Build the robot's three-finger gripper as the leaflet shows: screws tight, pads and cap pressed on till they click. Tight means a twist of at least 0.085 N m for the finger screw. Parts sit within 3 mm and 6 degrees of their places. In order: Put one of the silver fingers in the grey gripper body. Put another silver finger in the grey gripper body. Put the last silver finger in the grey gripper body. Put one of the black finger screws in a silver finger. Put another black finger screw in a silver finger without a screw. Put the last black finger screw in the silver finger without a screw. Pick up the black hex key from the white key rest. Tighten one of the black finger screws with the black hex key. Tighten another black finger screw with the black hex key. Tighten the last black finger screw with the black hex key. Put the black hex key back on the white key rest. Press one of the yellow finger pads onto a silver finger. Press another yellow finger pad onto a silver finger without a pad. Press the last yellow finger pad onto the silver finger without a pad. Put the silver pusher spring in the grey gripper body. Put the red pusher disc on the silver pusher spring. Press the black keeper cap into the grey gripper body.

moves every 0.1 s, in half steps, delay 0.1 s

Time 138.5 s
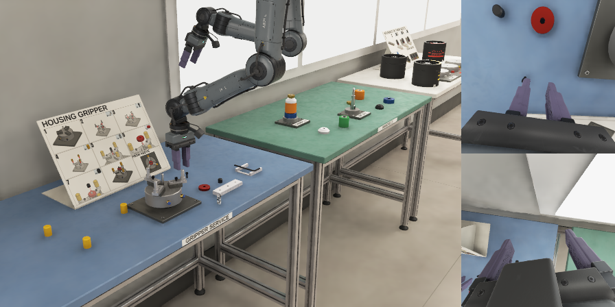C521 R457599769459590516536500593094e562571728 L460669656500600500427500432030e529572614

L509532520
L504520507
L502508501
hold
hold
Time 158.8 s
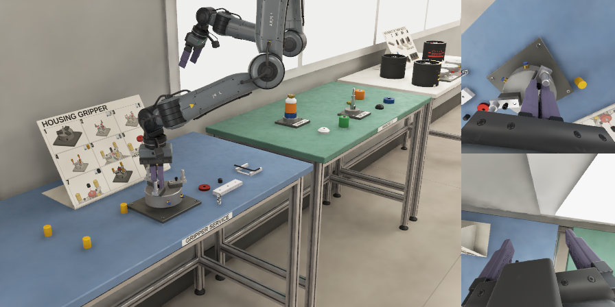C521 R457599769459590516536500593094e562571728 L447659596501600500400501491008e528570594

L502506501500502500500
L502506500502508500500
hold
L502506500500498500500
L500506500500494500500
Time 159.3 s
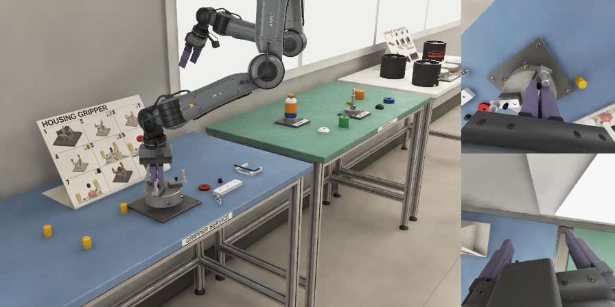C521 R457599769459590516536500593094e562571728 L447659596501600500400501492008e528570594

L500506500500494500500
L500506502500500500500
L499504502500506500500
L500504502500506500500
L500506502500502502500
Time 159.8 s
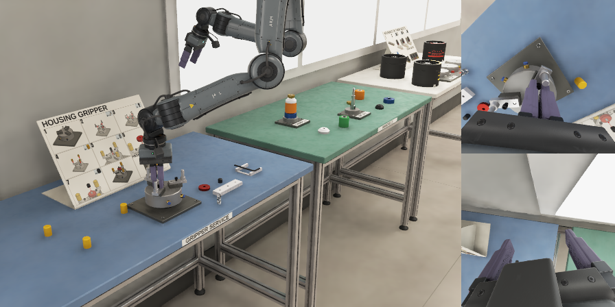C521 R457599768459590516536500593094e562571728 L447659596501600500400501492008e528571594

L501506504500496502500
L501506504500492500500
L503504503500498500500
L505506503502506500500
L505506503502508500500
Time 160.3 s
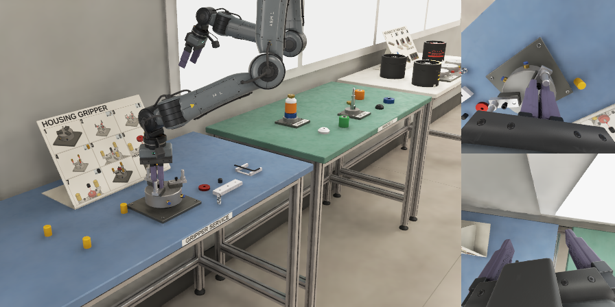C521 R457599768459590516536500593094e562571728 L447659596500600500401500489008e529571594

L505506503500502500500
L504506501500496500500
L506506499502492500500
L506508499502496500500
L504508499500504498500
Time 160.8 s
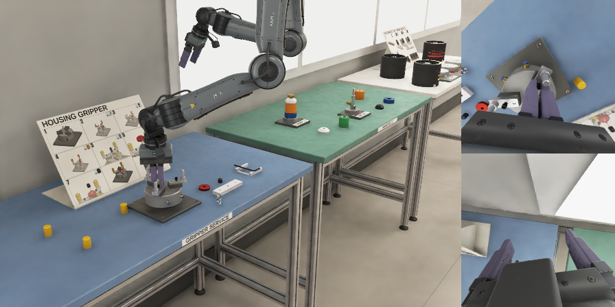C521 R457599769459590516536500593094e562571728 L447659596500600500401500489008e529571594

L503506497500508498500
hold
hold
L501500498500498500500
L503502497500496500514
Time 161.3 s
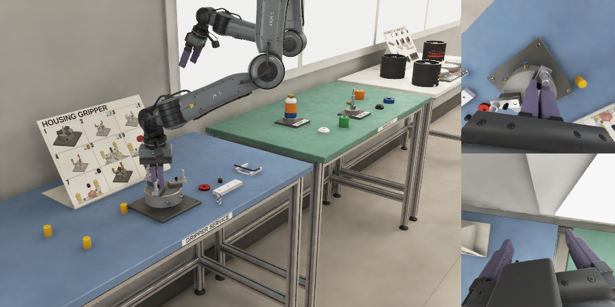C521 R457599769459590516536500593094e562571728 L447659596500600500400500493008e528570594

L503502495500496500511
hold
L503502497
L500496502
L503476505
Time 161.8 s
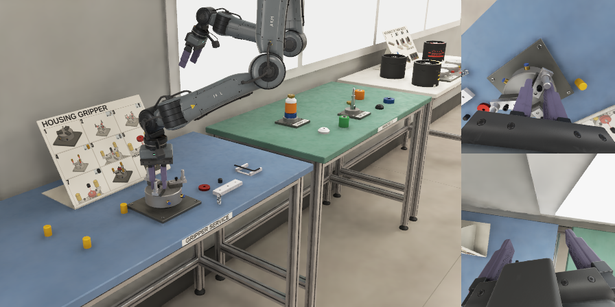C521 R457599769459590516536500593094e562571728 L448659596500600500400500490019e529570594

L509458512500504500500
L528454532500522500500
L546458553500540500503
L557476566500554500500
L561492573500562500500
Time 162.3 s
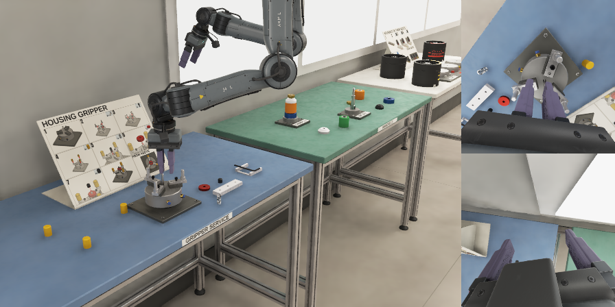C521 R457599769459590516536500593094e561571728 L455649604500600500401500511019e537571598

L564504575500564500500
L564510575500566500500
L562518575500566500500
L562522575501564498500
L563528573501564498500e480488460
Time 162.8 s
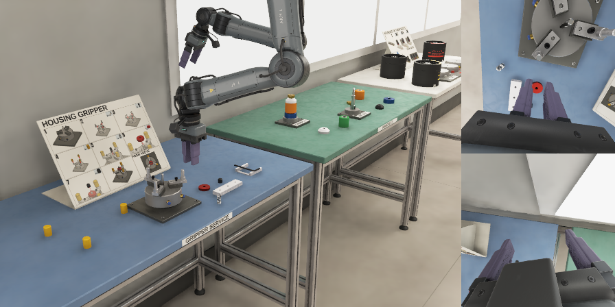C521 R457599769459590516536500593094e561571728 L473651625500600499426500567022e544568586

L563532573502564500500e468490463
L563532571500564500500e458494471
L558530570500564500500
L561532572502564500500
L560532570502564500500
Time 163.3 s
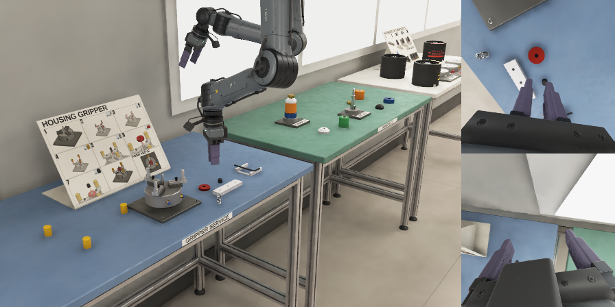C521 R457599769459590516536500593094e562571728 L490660645500600499478501598022e533566578

L560532570502564500500
L561532572500564500500
L561532572500562500500
L560534570502562500500
L552538561502556500500
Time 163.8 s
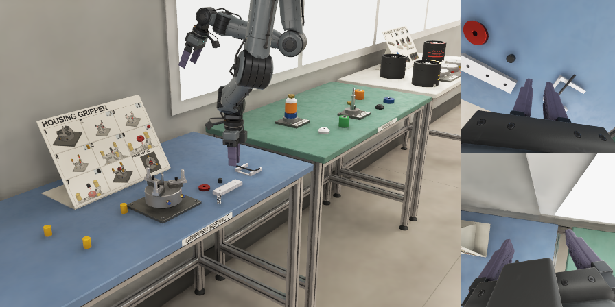C521 R457599769459590516536500593094e562571728 L507669664500600500538500592022e519568587

L543540549500546500500e482508562
L526536531500526500500e495506548
L514530515e501504529
L503516503
L500504500500500500500
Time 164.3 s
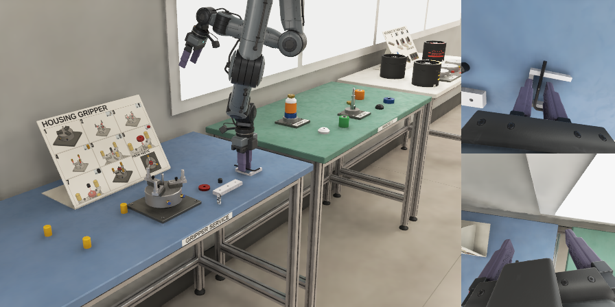C521 R457599769459590516536500593094e562571728 L515679673500600500562500578022e515570601

hold
hold
L497500503500502498500
L495500505501504498478
L496498507
hold
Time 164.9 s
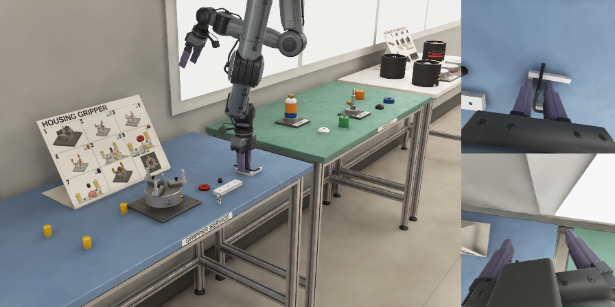C521 R457599769459590516536500593094e562571728 L514678674501600501564499577022e514570602

L500500500
hold
hold
L500498500
L500480500
L500458500
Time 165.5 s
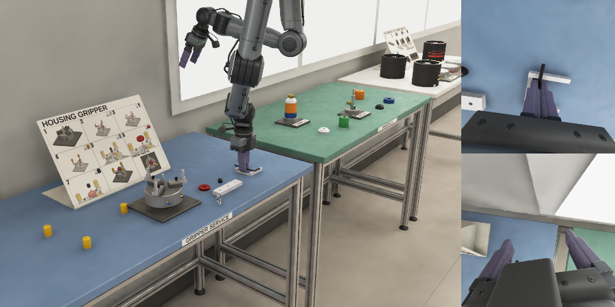C521 R457599769459590516536500593094e562571728 L514678674501600501564499577005e514570602

L500436500
L502422500
L502412500
L500410500e543502475
L500418500
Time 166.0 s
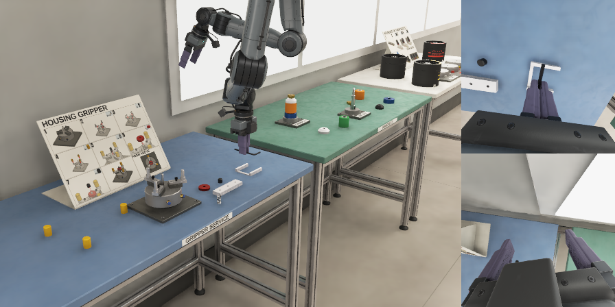C521 R457599769459590516536500593094e561571728 L514660674500600501564499577005e517569593

L502432500
L500452500498500500500
L500470500
L500486500
hold
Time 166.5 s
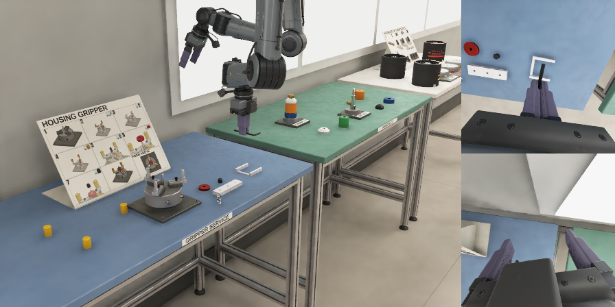C521 R457599769459590516536500593094e561571728 L514643674500600501564499577005e529570591

hold
hold
hold
B500500502
B500500507
B500500514
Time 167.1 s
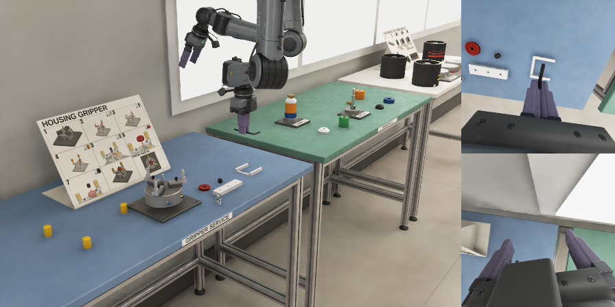C521 R457599768459590516536500593094e561571728 L514643674500600500563499577005e530570591

B500500522
B500500529
B500500536
B500500543
B500500549
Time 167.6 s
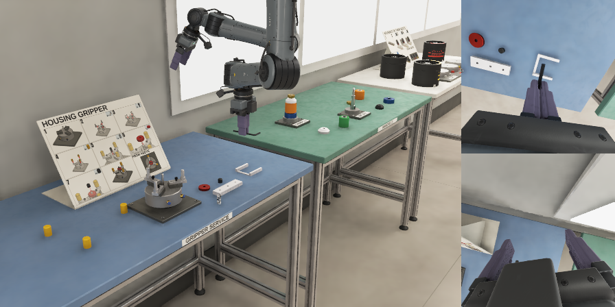C521 R448599759458590512527500596094e556571729 L514643671500600500556499583005e537570589

B500500555
B500500561
B500500566
B500500569
B500500573
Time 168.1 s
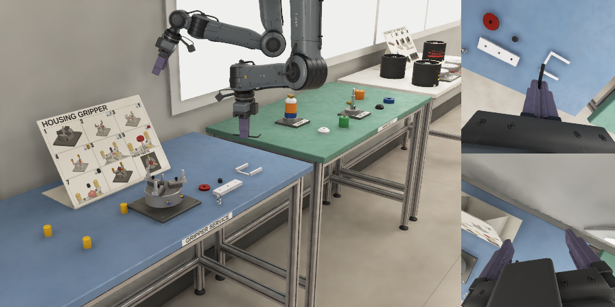C521 R429599731456590502503500600094e543571729 L515643661500600501534499594005e555570588

B499500577
B499500579
B500500581
B500500582
B500500582
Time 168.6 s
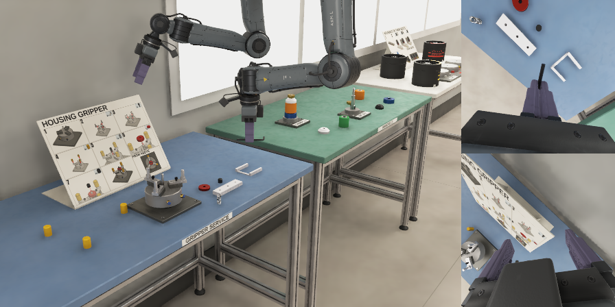C521 R417599692458590489473500596094e526571724 L519643651500600501505499600005e579570593

B500500582
B500500581
B500500579
B500500576
B500500573
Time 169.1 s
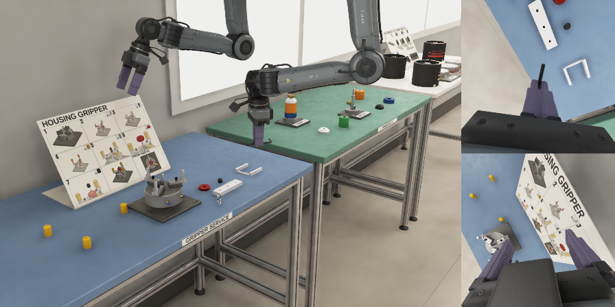C521 R416599650464590476445500583094e510571713 L527643642500600501474499597005e601570605

B500500570
B500500566
B500500561
B500500555
B500500549
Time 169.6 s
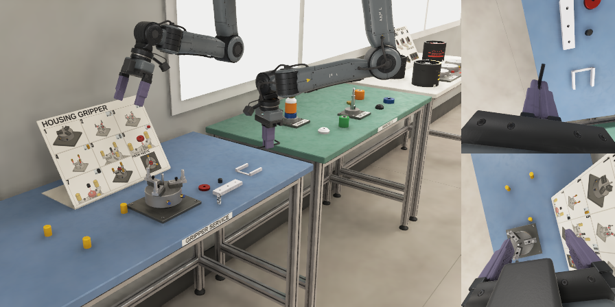C521 R426599616471590468425500567094e501571701 L534643637500600501450499587005e616570620

B500500544
B500500537
B500500530
B499500522
B499500515
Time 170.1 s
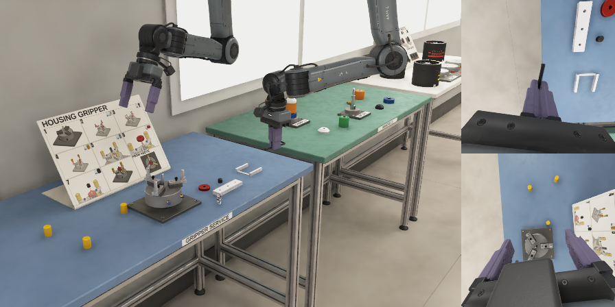C521 R435599599476590464417500555094e496571693 L539643634500600500438499579005e623570631

B500500507
hold
hold
hold
hold
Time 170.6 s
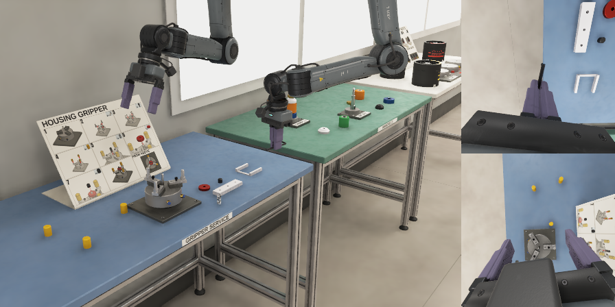C521 R436599597476590463416500554094e496571691 L540643634500600500437499578005e624570633

hold
L487496481501494504500
R501502498500496502500 L473492457502488508500
R513506486496478509500 L461486435504484509500
R529514474492458518460 L452484423505480513500
R537518468489448523460 L447482412506478515500
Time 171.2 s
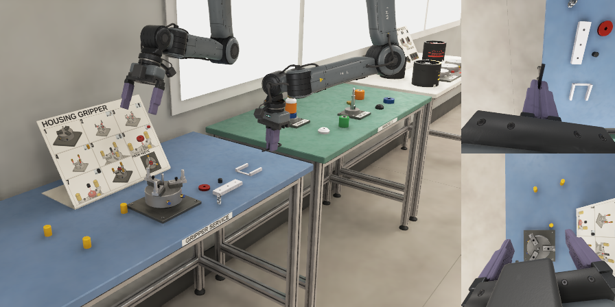C521 R437599595476589461412498547094e498571691 L535641626495600502431495572005e621571635

R535516467490446527460 L444480405506476515500
R537516464489446531500 L442478405506476515500e438504499
R537516466488446534500 L441478410508476515500
R537516466488448534460e476498537 L443480409508476515500
R537516466488450536460e466498537 L444480405508476515500
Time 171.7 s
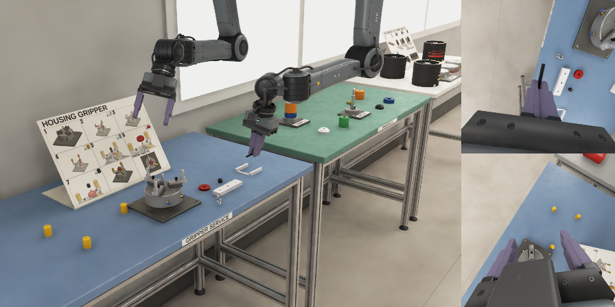C521 R447604586478578441404474500070e504570696 L519636602480598507419480554005e604572636

R537516466487452538471e459496535 L444478405510476514500
R537516468487454540500 L442478407510476514500
R537516466486456543500 L442478407510478514500
R537516466486458543500 L444478407512478514500
R537516468486460545500 L444478407514476513500e443466436
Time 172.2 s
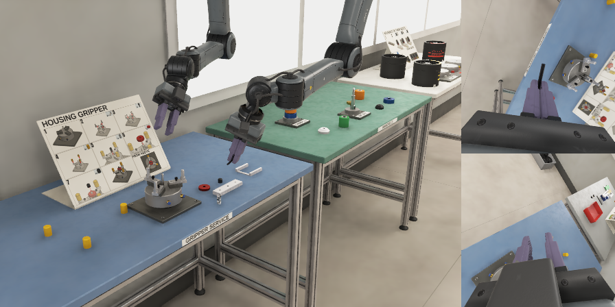C521 R458608576483563424429439466026e493569705 L503631576465593510413464533005e586568623

R537514468485462547500 L444478407514478513500e446460431
R537514468483464549500 L444480407514478513500e450450422
R536514469484466551500 L447478408514478513500e455438416
R536514469484468551500 L451480417513480511500e460432419
R537514466482470552500 L458484430511484510500
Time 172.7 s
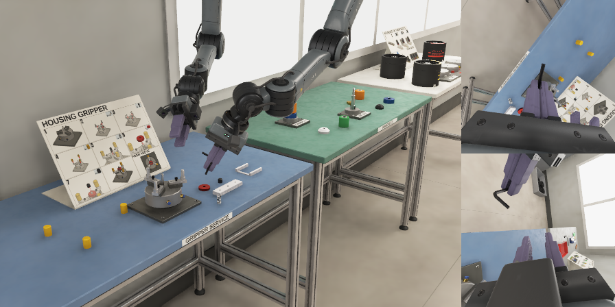C521 R468613567487544411479411459026e485569704 L487625550451586514414450508005e571555602

R535514465482474554500 L471488449508488506500
R535514465481476556500 L483492465505492505500
R530512464481478556500 L492498483
R525512459482482552500
R521512450487488538500
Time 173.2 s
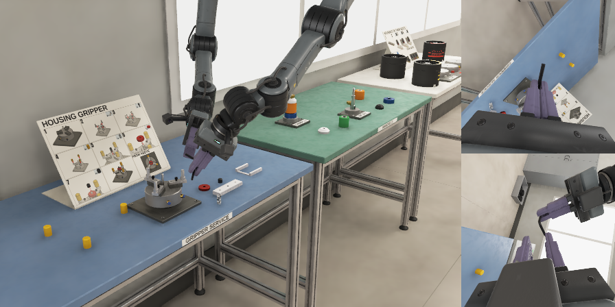C521 R477616558493523403536410476026e479570695 L480622538445582515417445496005e564539587

R519514444493494522500
R511510452496498509500
R504506468
R501504485
R501502496
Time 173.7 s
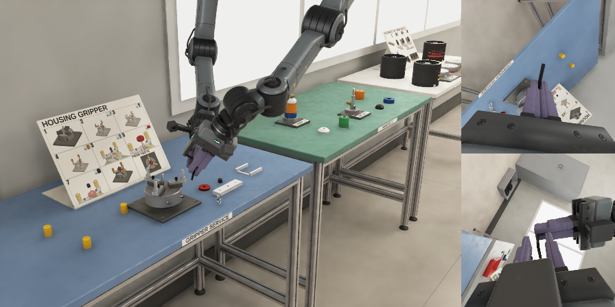C521 R481619546495514401555418485026e479571680 L480622538445582515417445496005e564540587

hold
hold
R500502500
R500502500500500500474
hold
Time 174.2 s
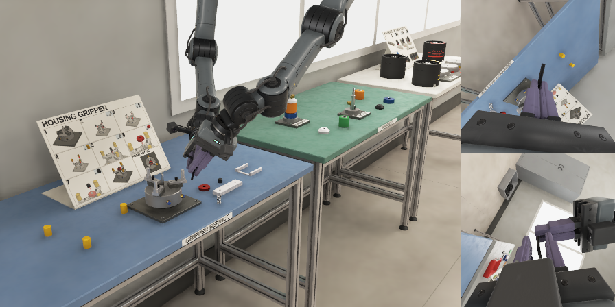C521 R481620544495515401555418485026e479571680 L480622538445582515417445496005e564540587

hold
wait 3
L500500500500500500518
hold
hold
hold
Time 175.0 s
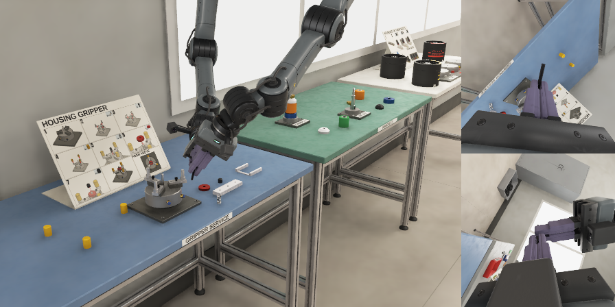C521 R481620544495515401555418485004e479571679 L480622538445582515417445496005e564540587

hold
hold
L500498500
L504492499
L512484497
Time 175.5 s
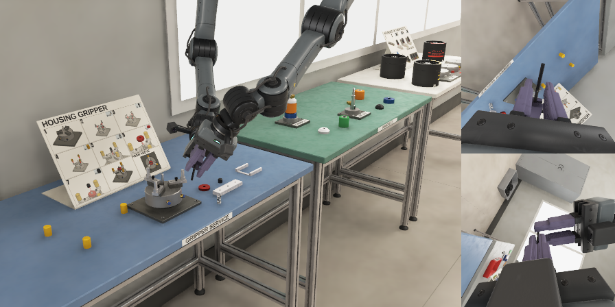C521 R481620544495515401555418485004e479571679 L480621538445582515417445496023e564540587

R502502500 L519472495
R499502502502498501500 L525462492
R487506515517496510500e483498523 L529454485
R472512536534494521500 L529448474
R459518558551488531500 L523444459
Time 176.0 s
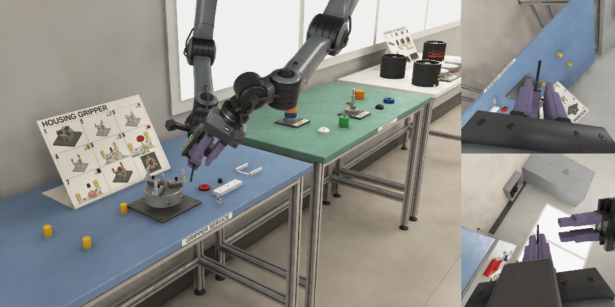C521 R479621547496523403559422479004e478571681 L486612535445582515417445496023e568545590

R447520571563482538500 L516444447
R443522580571474538500 L511448444
R443522586575468535500e409464508 L508460451
R442518584571466530500e427468487 L505472462
R445516579566464525500e449478467 L502480475
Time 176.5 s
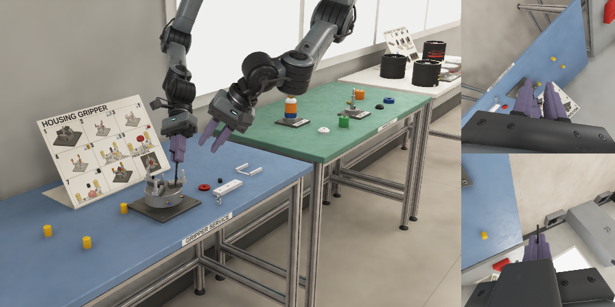C521 R465627568498575434586468461004e456564691 L490599522445582515417445496023e569535580

R448514574562464520500e473488447 L503490487
R454514571559464512500e487494431 Le498498500
R459512568556464509500e477484415 L501500498
R460520563553466506500e470476411
R460526557548470503500e470470419
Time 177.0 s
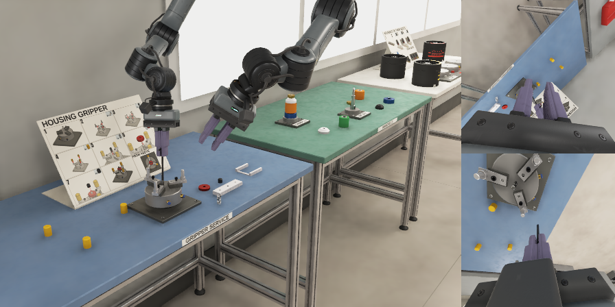C521 R452630588499598482599498484004e446559678 L490597519445582515417445496023e569531577

R475530541531482499500e479478448
R488528519512494499500
R498520509504498499500
hold
hold
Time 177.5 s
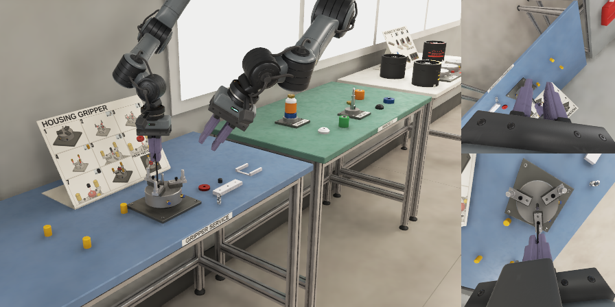C521 R447637595500600500600500496004e441555668 L490597519445582515417445496023e569532577

hold
R502508500500500500504
R504514499
R504514499
R500510498
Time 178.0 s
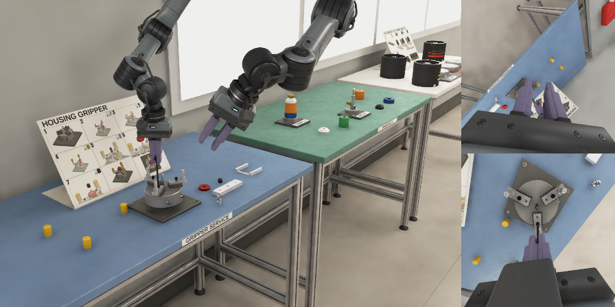C521 R448638595500600501600500496004e442556667 L490597519445582515417445496023e569532577

R498510500
R500508500
hold
hold
hold
R500502500500530498500
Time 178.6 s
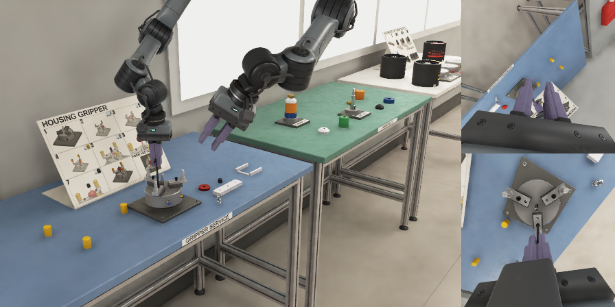C521 R448641595500600501600501496004e442556667 L490597519445582515417445496023e569532577

R500502500500562498500
R502502500500586500500e531522511 L500500500
R502502500500604500500
R502502500498610500500
R500502500500610500500e548526511
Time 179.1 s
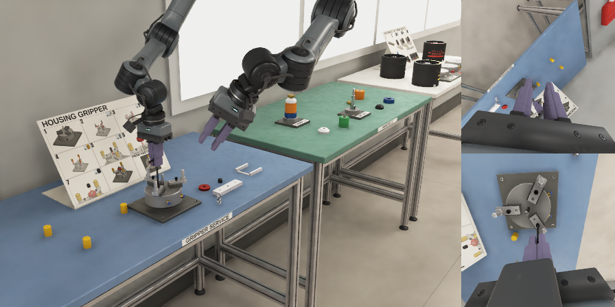C521 R448641595500600500579500439004e448560669 L490597519445582515417445496023e569531577

R500502500500612500500
R500502500500612500500
R500502500498612499500e560526508
R500502500500610498500
R500502500500610500500
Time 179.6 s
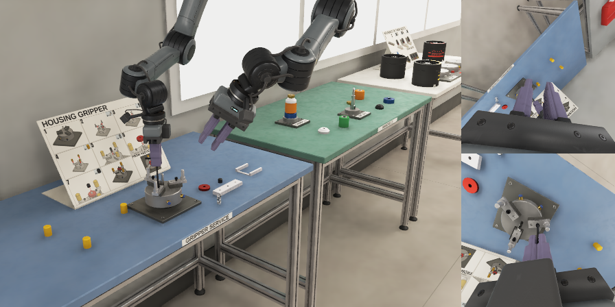C521 R447641595500600500486500401004e462567671 L490597519445582515417445496023e569531577

R502502500500612500500
R500502500500612500500
R500502502500612500500
R500502502498612500500
R500502502498610500500
